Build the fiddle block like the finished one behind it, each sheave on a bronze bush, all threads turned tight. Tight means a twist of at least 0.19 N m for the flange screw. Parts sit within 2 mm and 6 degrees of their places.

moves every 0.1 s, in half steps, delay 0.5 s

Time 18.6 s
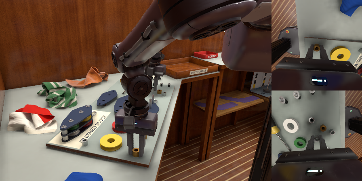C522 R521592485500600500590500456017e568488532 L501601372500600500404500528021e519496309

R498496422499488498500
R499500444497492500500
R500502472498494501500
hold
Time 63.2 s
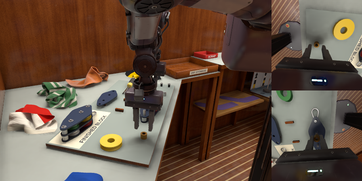C522 R516583444500600500596500472020e543485506 L507593392500600500404500529036e506490327

hold
R503510503 L503516500
R504522505 L503532500
R503524503 L503536500
R501520502 L501530502
R503518500 L503516500
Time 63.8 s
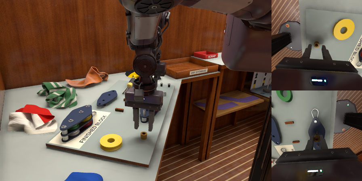C522 R516583445500600500596500472020e543485506 L507593392500600500404500529036e506490327

R503516500 L504504499500500500474
R503522500 L503498500
R503526500
R501516502
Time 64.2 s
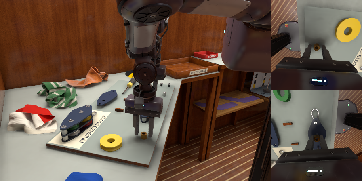C522 R516589445500600500596500472020e542488506 L507601392500600500404500529036e505494329

hold
hold
hold
hold
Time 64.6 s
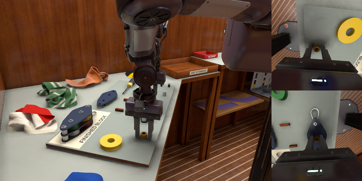C522 R516593445500600500596500472020e541491506 L507601392500600500404500529022e505494329

hold
hold
L503498503
L504498505
L503498503
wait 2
R503500500500500500511
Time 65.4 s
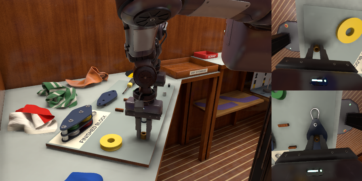C522 R516594445500600500596500472020e541491506 L507601392500600500404500529021e505494329

hold
hold
hold
hold
hold
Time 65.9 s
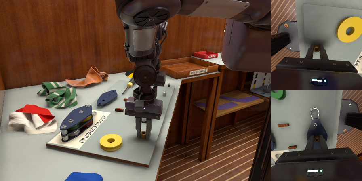C522 R516594445500600500596500472020e541491506 L507601393500600500404500529021e505494330

R504474502
R508452509
R521452535e528464534
R535464562
R543480578
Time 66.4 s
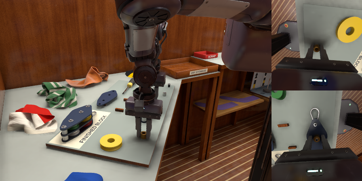C522 R516594445500600500596500472031e541491506 L507601393500600500404500529021e505494330

R549494586
R548500587
R549502586
R547510580e577504554
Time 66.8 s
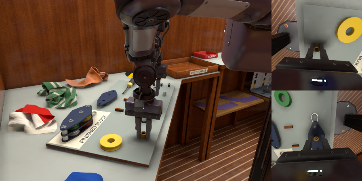C522 R520585452500600500596500472031e548485513 L507601393500600500404500529021e505494329

R541522572e568508543
R527538545
R512546518
R504530505
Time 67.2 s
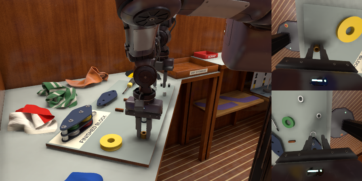C522 R531585474500600500596500472031e565485529 L507601393500600500404500529021e505494330

hold
R502498499501500502500
hold
hold
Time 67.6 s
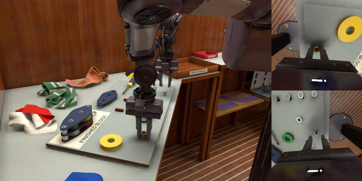C522 R536592482500600500596500472031e574489535 L507601393500600499404500529021e505494330

hold
hold
R500498497
R499498496
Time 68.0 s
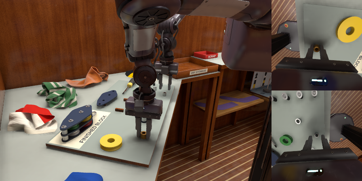C522 R536593482500600500596500472031e574489535 L507601393500600500404500529021e505494330

hold
hold
hold
R502516499
R502532499
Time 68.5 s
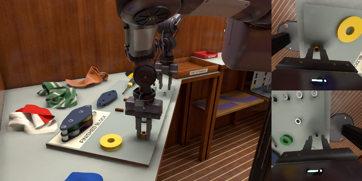C522 R536593482500600500596500472031e573489535 L507601393500600500404500529021e505494330

R502536499
R502530499e494532499
R502516499e503528503
Re500510500
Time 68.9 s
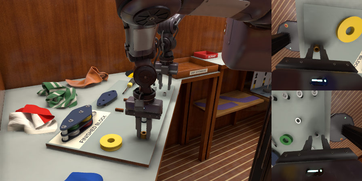C522 R536595482500600500596500472031e573490535 L507601393500600500404500529021e505494330

hold
R502498499500500500477
hold
hold
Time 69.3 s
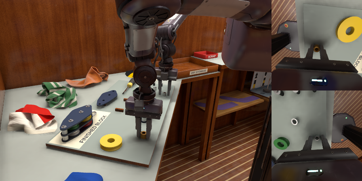C522 R536601482500600500596500472031e572495535 L507601393500600500404500529021e505494330

hold
hold
hold
hold
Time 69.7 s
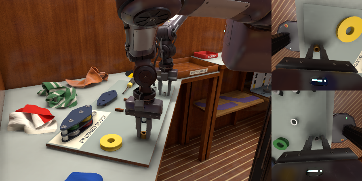C522 R535601482500600500596500472024e572495535 L507601393500600500404500529021e505494329

hold
R502476499
R500452497
R498430491
R491420479
R471442451e453468471
R454472427e418478450
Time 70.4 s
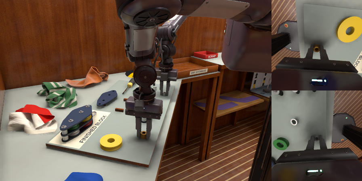C522 R536601482500600500596500472017e572494535 L507601393500600500404500529021e505494329

R446488415e410490437
R449492415e420498433
R462496431e440502445
R472498450
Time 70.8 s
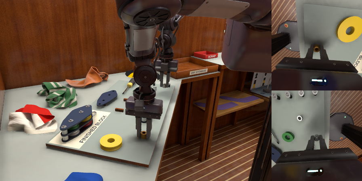C522 R534585478499600500596501472017e570488533 L507601393500600499404500529021e505494330

R485500476
R498500494
hold
hold
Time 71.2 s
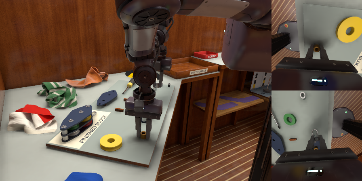C522 R521583459501600501596500472017e552486519 L507601393500600500404500529021e505494330

hold
hold
R503500503
hold
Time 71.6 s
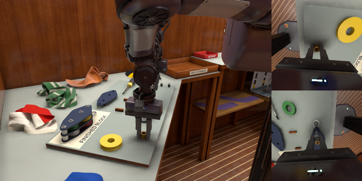C522 R519583456500600500596500472017e550487516 L507601393500600500404500529021e505494330

hold
hold
hold
hold
hold
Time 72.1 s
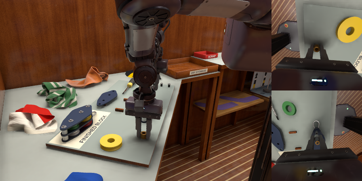C522 R519583456500600500596500472017e550487517 L507601393500600500404500529021e505494330

R504510502
R505522503
R503526503
R501522502
R503518500
R503516500
R503522500
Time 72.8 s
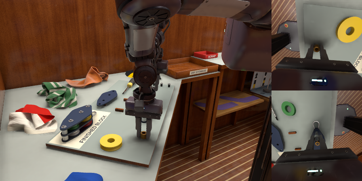C522 R520586456500600500596500472017e550488517 L507601393500600500404500529021e505494330

R503526500
R503516500
hold
hold
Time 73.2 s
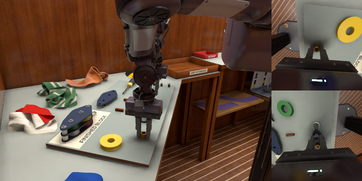C522 R519590457500600500596500472017e549491517 L507601393500600500404500529021e505494330

hold
hold
R500500500500502500510
hold
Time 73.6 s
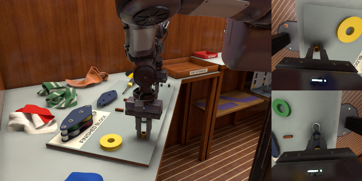C522 R520594456500600500596500472017e549493516 L507601393500600500404500529021e505494330

hold
R503498500
hold
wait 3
R501472502 L503478500
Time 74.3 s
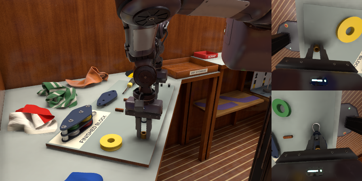C522 R519594456500600500596500471027e548493516 L507601393500600500404500529021e505494330

R498446510500498500535e511466507 L503456500
R482450541 L504436505
R466468572 L505426516
R455484591 L507442546500500500500e489468540
R450496597 L509466578e474478575
R450508597 L510482592e471490591
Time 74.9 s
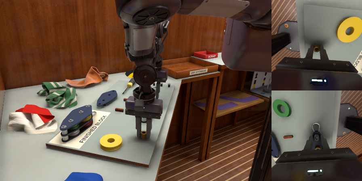C522 R519590457500600500596500471027e550490517 L507598393500600500404500529021e506492328

R456520585 L513490592e476496594
R475538551 L513492590
R492548519 L514494584
R500532503 L511498568
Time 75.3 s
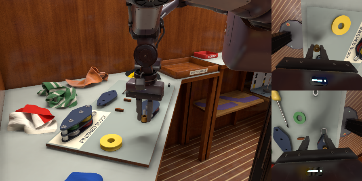C522 R511584473500600500596500472062e557487524 L508585400500600500404500529021e504486336

R500508497 L508502548
L505502522
L503500503
hold
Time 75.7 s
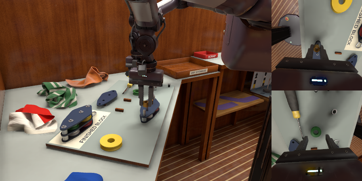C522 R503591488501600500596499472062e558490525 L510583421500600500404500529021e500485356

hold
hold
hold
hold
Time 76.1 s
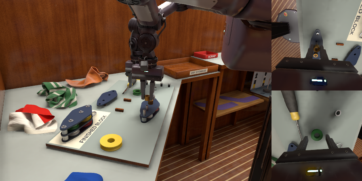C522 R502593488500600500596500472062e558491525 L511583430500600500404500529021e499486363

R502498496 L501500494
hold
hold
L502498499
hold
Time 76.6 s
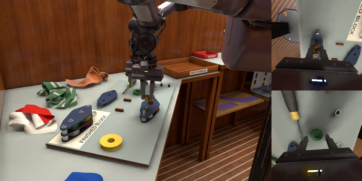C522 R502593488500600500596500472062e558491525 L511583430500600500404500529021e499486362

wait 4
R502516499 L502510496
R502532499 L501522494
R503536500 L500526497
R503532500 L502522499
R502518499 L502518499
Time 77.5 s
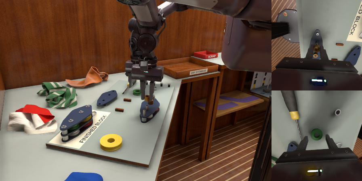C522 R502593488500600500596500472062e558491525 L511583429500600500404500529021e499486362

R502504499500500500474 L502516499
L502522499
L503526497e499510508
R502498499 L502516499
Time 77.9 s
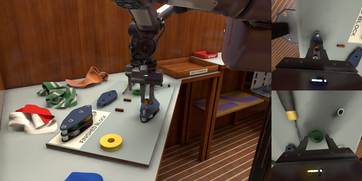C522 R502600488500600500596500472062e556495524 L511588429500600500404500529021e499490363

hold
hold
hold
hold
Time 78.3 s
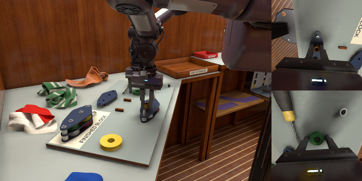C522 R503602488500600500596500472052e556495524 L511593429500600500404500529021e499492364

hold
L502498499500500500510
hold
hold
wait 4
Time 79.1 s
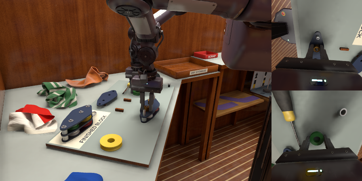C522 R503602488500600500596500472047e556495524 L511594429500600500404500529021e499492364

hold
R502472499 L501476494
R502446496e505470503 L496452488501500502540
R506426479e506460501 L481450464501500502540
R509420457e501462494 L464464439500500500540
R512446426500500500500e481482480 L451480421500500500540
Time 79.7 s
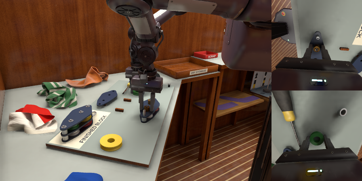C522 R503602488500600500596500472047e556495524 L511594429500600500404500529031e499492364

R515480401e460494460 L445492416500500500540
R519498390 L443500414500500500530
R519498390 L446500415
R519498390 L448498416e524492434
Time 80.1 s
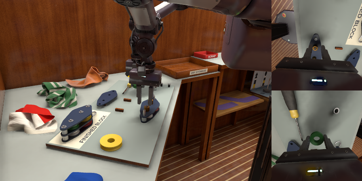C522 R503587484500600500596500472047e558488524 L506585422500600500404500529039e500486354

R520500391 L449500418
R520500391e453488420 L450510422
R518502398e459484418 L455524431
R514510422 L472538456
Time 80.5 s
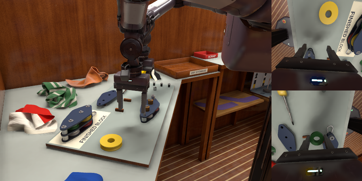C522 R506585461500600500596500471047e548487515 L494584403500600501404500529084e504485336

R511520447 L491546482
R507514477 L498528501
L503508503
hold
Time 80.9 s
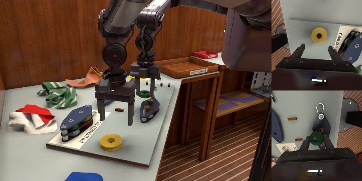C522 R510585437500600500596500472047e538486498 L482587386500600501404500529084e509486324

R503498500
L503498500
hold
L501498504
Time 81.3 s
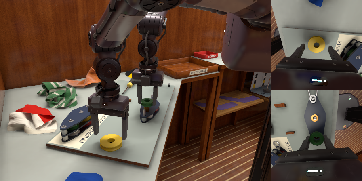C522 R511588430500600500596500471047e536489493 L480594384500600500404500529084e508489324

R501500504 L502498506
hold
hold
hold
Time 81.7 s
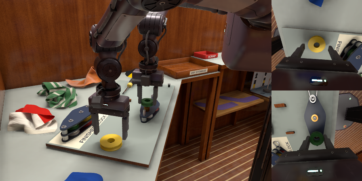C522 R511588429500600500596500472047e536489493 L481594383500600500404499529084e508489324

hold
hold
hold
hold
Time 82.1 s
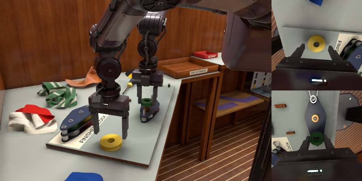C522 R511588430500600500596500472047e536489493 L481594384500600500404499529084e508489324

hold
R504498502
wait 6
R503504500 L503514500
R502512499 L503532500
R502516499 L503536500
R502516499 L503530500500500500474
R503520500 L503516500
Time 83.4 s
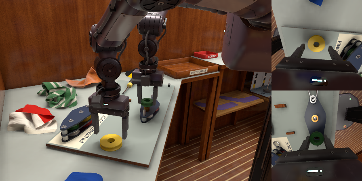C522 R511588430500600500596500472047e536489493 L481594384500600500404499529084e508489324

R504522502
R504514502
hold
hold
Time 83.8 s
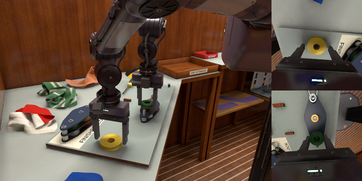C522 R511591429500600500596500472047e535491492 L481600384500600500404500529084e507492326

hold
R501498502
hold
hold
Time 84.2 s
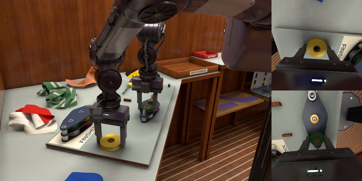C522 R511595429500600500596500472047e535493492 L481602384500600500404500529070e507493326

hold
R503498500501500502510
hold
hold
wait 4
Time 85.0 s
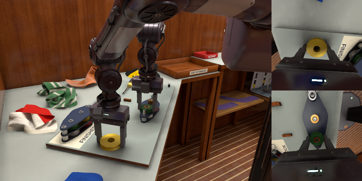C522 R511595429499600500596501472048e535493491 L481601384500600500404500529070e507493326

hold
R504472505 L503474500
R506448513499502498475 L503446503
R511448545e521464542 L511426517e504464502
R519462580500500500500 L523420535
R524480602 L538446562
R526494608 L551480585
